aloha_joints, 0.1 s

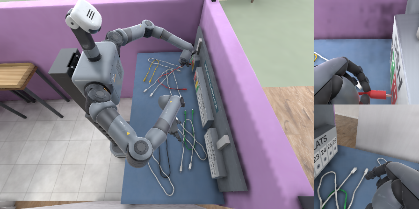R joints 65 67 -78 117 -129 103 -6, 472 -241 142, 41 0 -91, -17 -98 -8, 71, tips 17 -13 122, 29 105 124, 6 44 75, -13 40 66. L joints 59 63 -76 70 -124 78 -23, 611 421 67, 44 4 -90, 47 -86 19, 0, tips 16 -36 107, 24 -53 109, 6 -45 63, -14 -43 56. Torso joints 757. Base. Camera 368 -569 984, -3 53 -85, 100 -1 -4
[1.026, 1.101, -1.325, 1.222, -2.162, 1.364, -0.397, 0.00, 0.016, -0.036, 0.107, 0.024, -0.053, 0.109, 0.006, -0.045, 0.063, -0.014, -0.043, 0.056, 1.126, 1.162, -1.357, 2.044, -2.248, 1.797, -0.104, 0.74, 0.017, -0.013, 0.122, 0.029, 0.105, 0.124, 0.006, 0.044, 0.075, -0.013, 0.040, 0.066, 0.757, 0.000, 0.000, 0.000]

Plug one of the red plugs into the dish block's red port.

[1.032, 1.085, -1.324, 1.194, -2.162, 1.363, -0.410, 0.00, 0.018, -0.044, 0.104, 0.023, -0.046, 0.105, 0.006, -0.045, 0.063, -0.013, -0.042, 0.057, 1.126, 1.161, -1.357, 2.043, -2.248, 1.797, -0.104, 0.74, 0.017, -0.013, 0.122, 0.029, 0.105, 0.123, 0.006, 0.044, 0.075, -0.013, 0.040, 0.066, 0.757, 0.000, 0.000, 0.000]
